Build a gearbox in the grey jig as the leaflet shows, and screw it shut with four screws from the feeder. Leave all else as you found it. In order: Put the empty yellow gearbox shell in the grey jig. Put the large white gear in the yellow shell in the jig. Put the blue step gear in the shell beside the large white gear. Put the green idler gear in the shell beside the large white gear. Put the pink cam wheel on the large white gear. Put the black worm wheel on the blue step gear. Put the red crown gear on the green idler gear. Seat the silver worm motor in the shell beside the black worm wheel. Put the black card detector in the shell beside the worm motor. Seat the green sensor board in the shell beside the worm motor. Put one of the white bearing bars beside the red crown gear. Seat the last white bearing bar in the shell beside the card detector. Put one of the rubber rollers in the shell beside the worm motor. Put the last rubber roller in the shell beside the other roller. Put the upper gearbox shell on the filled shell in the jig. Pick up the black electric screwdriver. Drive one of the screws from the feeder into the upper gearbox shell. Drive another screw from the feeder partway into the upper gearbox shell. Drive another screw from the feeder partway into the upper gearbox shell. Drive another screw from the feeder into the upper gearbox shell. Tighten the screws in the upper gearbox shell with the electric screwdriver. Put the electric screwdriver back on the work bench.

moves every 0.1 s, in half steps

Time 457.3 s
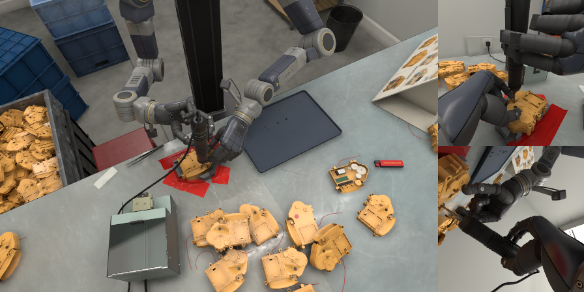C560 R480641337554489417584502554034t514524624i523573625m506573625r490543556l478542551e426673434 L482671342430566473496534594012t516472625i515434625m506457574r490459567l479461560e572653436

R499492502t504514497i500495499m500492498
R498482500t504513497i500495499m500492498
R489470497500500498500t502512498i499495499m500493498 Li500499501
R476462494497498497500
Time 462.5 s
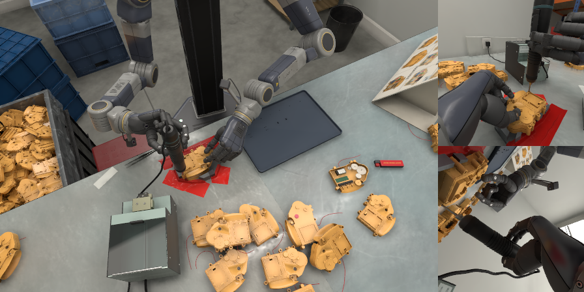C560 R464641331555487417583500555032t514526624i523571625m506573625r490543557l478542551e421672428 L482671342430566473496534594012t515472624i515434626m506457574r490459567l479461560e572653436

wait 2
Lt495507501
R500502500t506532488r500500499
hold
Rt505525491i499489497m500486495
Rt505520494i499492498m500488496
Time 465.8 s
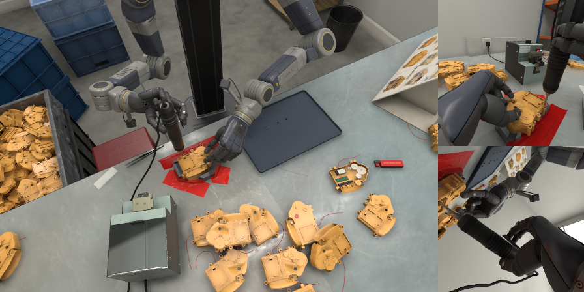C560 R462638346555486417583500555039t516521624i524575626m507574626r490543557l478542552e431673439 L482671342429566473496534594013t515472625i515434626m506457574r490459567l479461560e572653436

R499500504
R500500506
R501502504
R500506502
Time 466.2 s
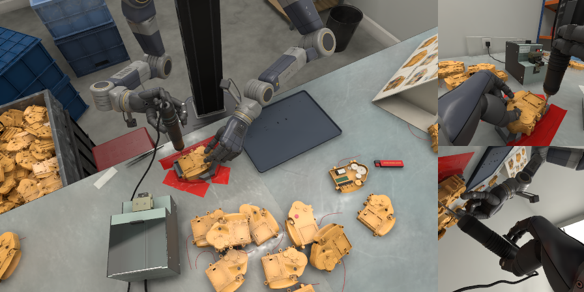C560 R462639347555486417584500555039t516521624i524575626m507574626r490543557l478542552e431673440 L482671342430566473496534594012t515472625i515434626m506457574r490459567l479461560e572653436

Lt495507500
hold
hold
hold
R500500502
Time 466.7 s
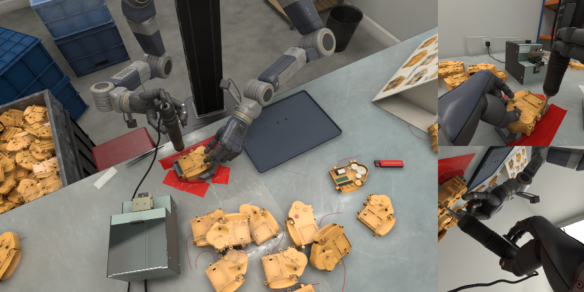C560 R462640347555486417583500555039t516521624i524575626m507574626r490543557l478542552e432673440 L482671342430566473496534594013t516473624i515434626m506457574r490459567l479461560e572653436

hold
R500502500
R500502500
R500502502
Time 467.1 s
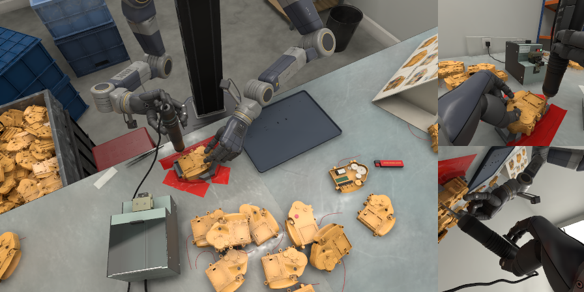C560 R462640347555486417583500555039t516521624i524575626m507574626r490543557l478542552e432673440 L482671342430566473496534594013t516473624i515434626m506457574r490459567l479461560e572653436

R500502502
R500502502 Lt495506501
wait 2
Lt494506501
Rt500514498i500494499m500493498r500499501l500499501
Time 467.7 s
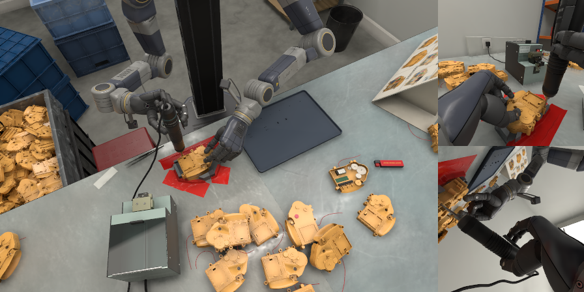C560 R462641347555486417583500555039t515521624i523575626m507574626r490543557l478542552e432673440 L482671342429566473496534594012t516472624i515434626m506457574r490459567l479461560e572653436

R500502500t501525494i499488497m499488496
Rt503537487i498482495m499482493
R500502502t504538485i498481495m499480492r500501499l500501500
R499502502t504536486l500501499
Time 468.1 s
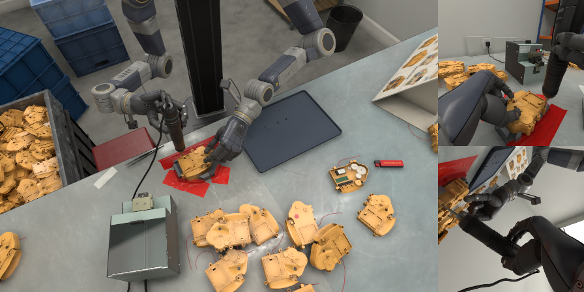C560 R462641347555486417583500555031t514525624i523571625m506572625r490542557l478541552e432673440 L482671342429566473496534594012t515472624i515434626m506457574r490459567l479461560e572653436

hold
R500502502r499500499
Rt505535486
R500502500
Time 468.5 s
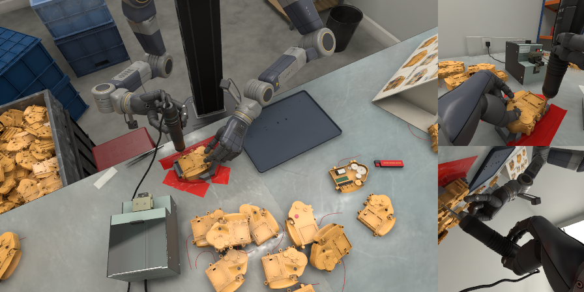C560 R462641347555486417583500555031t514525624i523571625m506572625r490543557l478542551e432673441 L482671342430566473496534594012t515472624i515434626m506457574r490459567l479461560e572653436

R500504500
hold
Lt495507500
hold
hold
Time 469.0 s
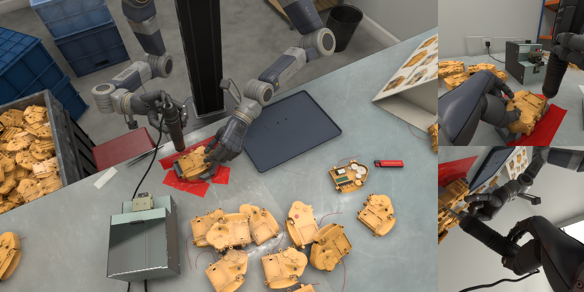C560 R462641347555486417583500555031t514525624i523571625m506572625r489543556l478542551e432673441 L482671342430566473496534594012t516472624i515434626m506457574r490459567l479461560e572653436

Rt506529490i499488498m499485496r500501499l501500499
Rt505524492i500490498m499487496
Rt505520494i500492498m500489497
R500500502t505517495i500493498m500490497
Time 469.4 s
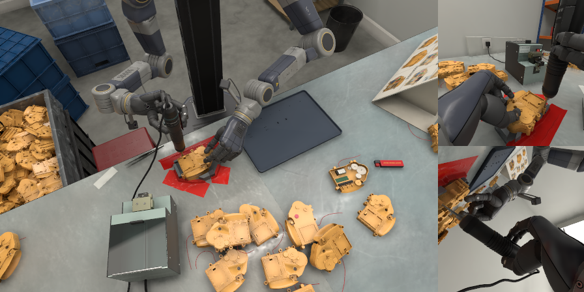C560 R462641347555486417583500555033t514524624i523573625m506573625r490543556l478542551e432673441 L482671342430566473496534594012t516472624i515434626m506457574r490459567l479461560e572653436

R500492502t505516496i500493499
R500484500t504516496i500493499m500491498
R500476498502502501500t502516497i499494499
R499472494505506503500t501516497m500492498 L500504502t495511501i500496499
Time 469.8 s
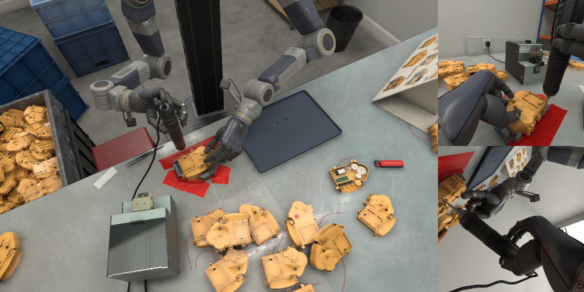C560 R462638346554488416584500554036t518522625i523574625m507573626r490543556l478542551e431673439 L482671342430566473496534594013t515473624i515434626m506457574r490459567l479461560e572653436

R496472484510514508500t499515497 L500490502t495516501i500492500
R494472475517520510500 L503474503t495518501
R485480473519524510500t498515497i500493499m499493498 L511458510t497515500i500495500
R477492475521528509500 L525448518t501501500
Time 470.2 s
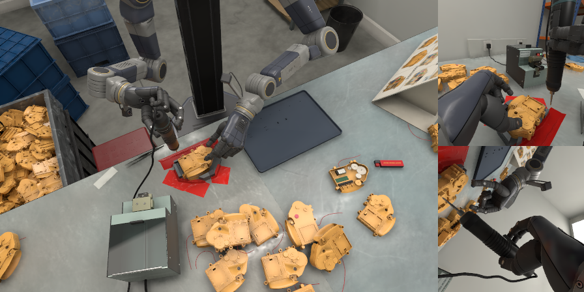C560 R459634340540504408592501540037t518522625i523575625m506573626r490543556l478542551e427673435 L484665343430566473496534594034t511490625i515426626m506457574r490459567l479461560e574652435

R474502478522528507500 L543446530t504493500e549466514
R474506478522528507500t497515497m500493498 L555448538t504491500e560458526
R472508478522530507500 L557452539e560454532
R472510478522530505500 L555456538e556452533
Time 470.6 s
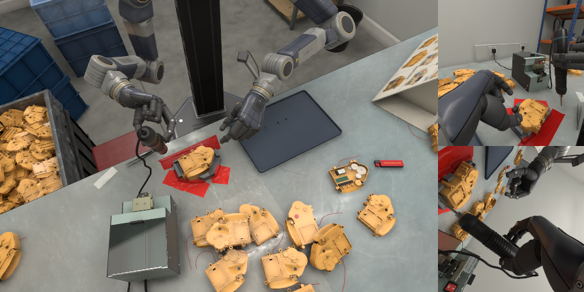C560 R452637334518522404598500518037t517521625i524575625m507573626r490543556l478542551e425673433 L496654351430566473496534594026t515482625i515426625m506457574r490459567l479461560e586644441

R471510476522528505500 L541468531e544460526
R471510474523528502500 L526478520
R469510475525530500500 L511488512
R469510475525530500500
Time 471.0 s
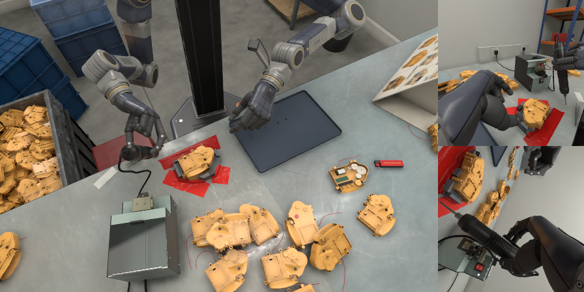C560 R444641328496540408600500496038t517521625i524575625m507573626r490543556l478542551e421672427 L501650354430566473496534594026t515482625i515425625m506457574r490459567l479461560e593638446

R471510474524528498500
R471512474524528496500
R471516476526524496500
R469520477529520493500
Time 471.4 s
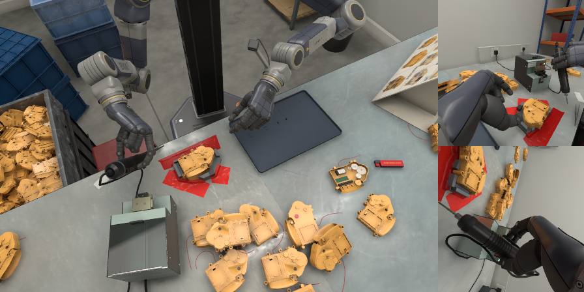C560 R437645322481558421597500477038t516521625i524575625m507573626r490543556l478542551e416669419 L501650354430566473496534594026t515482625i515425625m506457574r490459567l479461560e593638446

R469524477531518492500
R472526478532516490500
R472528478532514488500
R472528478532514488500
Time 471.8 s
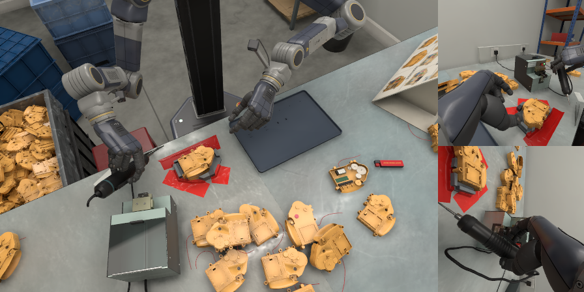C560 R431652317478577441594500465038t516521625i524575625m507573626r490543556l478542551e411665409 L501650354430566473496534594026t515482625i515425625m506457574r490459567l479461560e593638446

R470528479532514488500
R470528479531514486500
R470528479531514486500
R472528478531514486500
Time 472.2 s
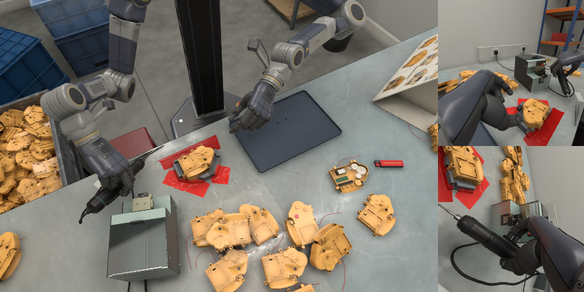C560 R424660313482592464589500455038t516521625i524574625m507573626r490543556l478542551e408659401 L501650354430566473496534594026t515482625i515425625m506457574r490459567l479461560e593638446

R469530477529514484500
R469532477527514483500
R478536477523512486500
R484546477520508489500
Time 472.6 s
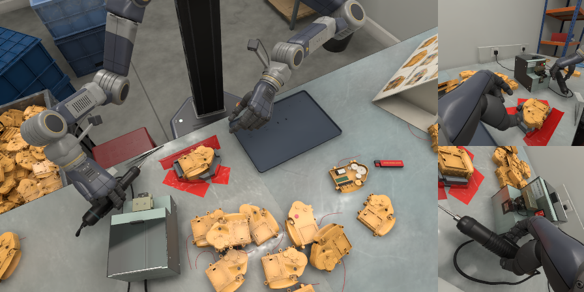C560 R418669308491599485584500446037t515521625i524574625m507573626r490543556l478542551e406654394 L501650354430566473496534594026t515482625i515425625m506457574r490459567l479461560e593638446

R495544479511506493500
R505544480i499496499
R508548483502502501500
R513536486
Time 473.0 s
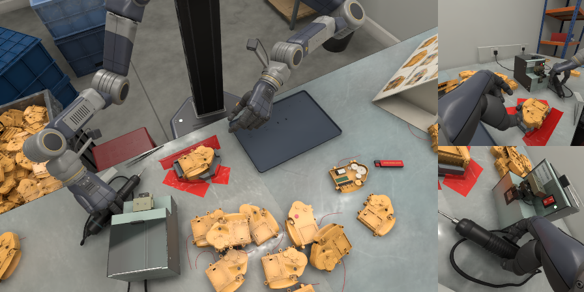C560 R417678305495599489584498445037t514521625i523573626m507573626r490543556l478542551e406653393 L500650354430566473497534594026t515482625i515425625m506457574r490459567l479461560e593638446

R512512497t502515497i500495499
R510500506
hold
hold
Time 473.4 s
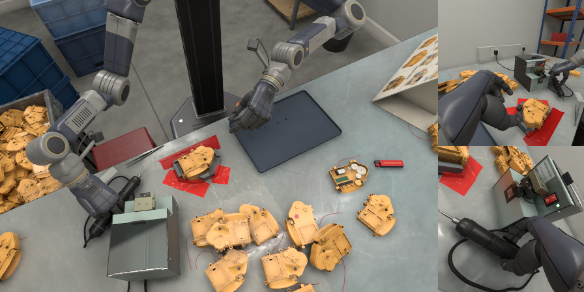C560 R418679304494599489583499445038t513520625i523573625m507573625r490543556l478542551e407653393 L501650354430566473496534594026t515482625i515425625m506457574r490459567l479461560e593638446

hold
hold
hold
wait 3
R496500501
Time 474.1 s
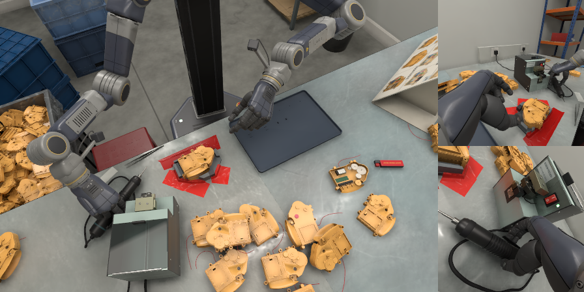C560 R418679304494599489584499445038t513520625i524573625m507573625r490543556l478542551e407653393 L501650354430566473496534594026t515482625i515425625m506457574r490459567l479461560e593638446

R488498501
R485500500
R487502499
hold
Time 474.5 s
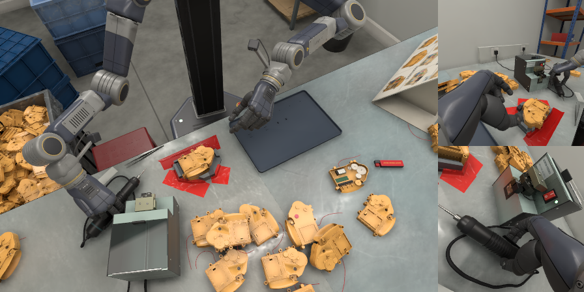C560 R416679304493599489584499445037t515521625i524574625m507573626r490543556l478542551e406652392 L501650355430566473496534594026t515482625i515425625m506457574r490459567l479461560e593638446

hold
R497502503
Rt500514497
hold
R500498502500500500500
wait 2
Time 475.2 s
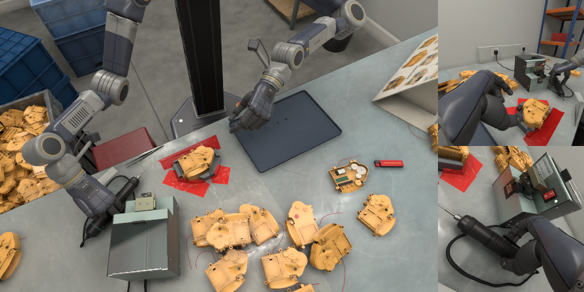C560 R416679304494599489584499445037t515522625i524574625m507574626r490543556l478542551e406652392 L501650354430566473496534594026t515482625i515425625m506457574r490459567l479461560e593638446

Rt499513497i500493499m499492498
R500496502
hold
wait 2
Rt499513497i499494499m500493498
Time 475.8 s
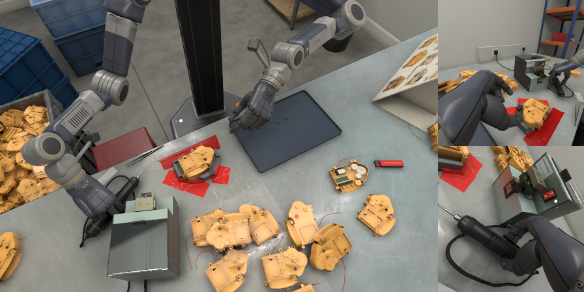C560 R416679304493599489584499445038t514521625i524574626m506573626r490543556l478542551e406652392 L501650354430566473496534594026t515482625i515425625m506457574r490459567l479461560e593638446

R500498502t500506499i500497499m500496499
Rt501500500i500501500m499500500
Rt501499500i500502500m500502500
Rt500498500i500503500m500503500
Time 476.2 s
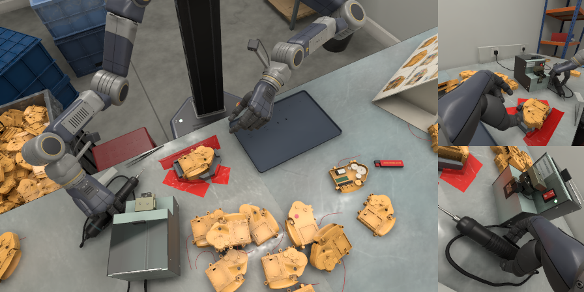C560 R416679304493599489584499445042t515519625i524576625m506575626r490543556l478542551e406652392 L501650354430566473496534594026t515482625i515425625m506457574r490459567l479461560e593638446

Rt500497500i500504500m500504500
Rt500494500i500505500m500505500r500498502l500499502
Rt500495500i500503500r500499504l500499503
Rt501497500r500498507l501498506
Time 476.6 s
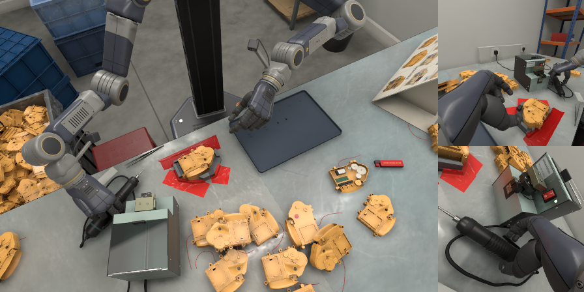C560 R416679304493599489584499445052t514513625i524580625m506580626r490542558l478541553e406652392 L501650354430566473496534594026t515482625i515425625m506457574r490459567l479461560e593638446

Rr500500505l500500504
Rr500500502l500500502
R499492502t500501500r500500502l500500502
R496482501500500502500r500500502
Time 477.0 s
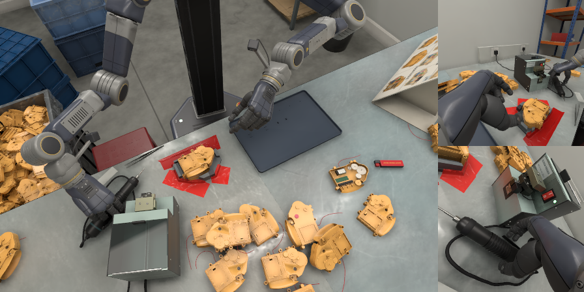C560 R416678304493599489584500445052t515513625i524580625m506580626r490542563l478540557e406652392 L501650354430566473496534594026t515482625i515425625m506457574r490459567l479461560e593638446

R494468501
R495458503r500500502l501500502
R489446507
R482436511r500499501
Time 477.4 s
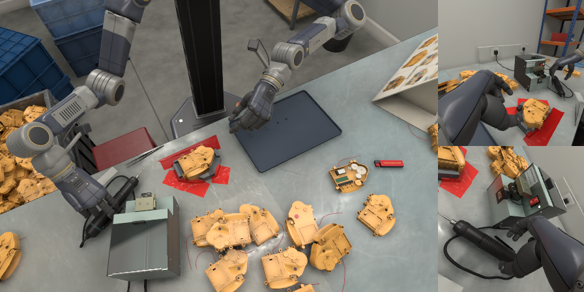C560 R413667304493599489584500445051t515514625i524580625m506580626r490542565l479540559e404649390 L501650354430566473496534594026t515482625i515425625m506457574r490459567l479461560e593638446

R477432514r500499501l500499501
R477430514
R481440513
R486456510
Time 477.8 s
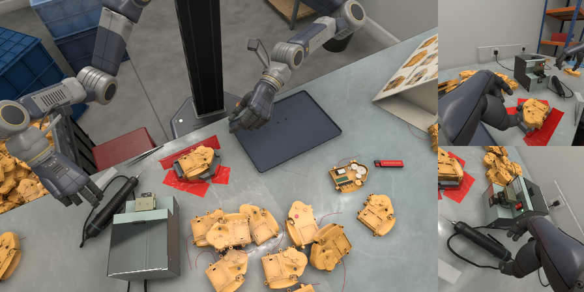C560 R409654307493599489584500445051t515514625i524580625m506580626r490541566l478539560e401644387 L501650354430566473496534594026t515482625i515425625m506457574r490459567l479461560e593638446

R491474506
hold
hold
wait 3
R503498503
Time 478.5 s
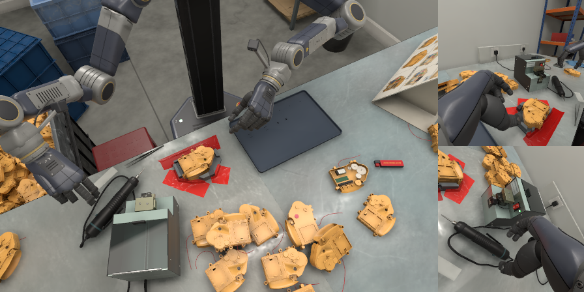C560 R408652307493599489584500445051t515514625i524580625m506580626r490541566l478539560e400642386 L501650354430566473496534594026t515482625i515425625m506457574r490459567l479461560e593638446

hold
hold
hold
hold
